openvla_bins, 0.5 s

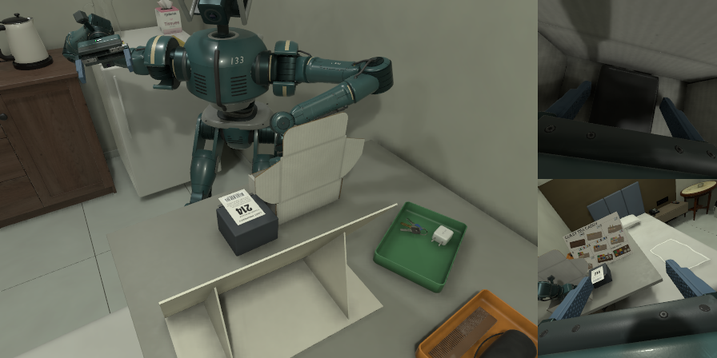R -423 -279 918, 35 78 -52, -94 30 -18, 110. L 86 45 1004, 25 95 19, -86 30 -40, 104. Base. Camera 681, 0 -79 -62

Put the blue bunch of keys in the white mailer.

128 128 128 128 128 128 255 128 84 94 128 128 128 241 128 128 128
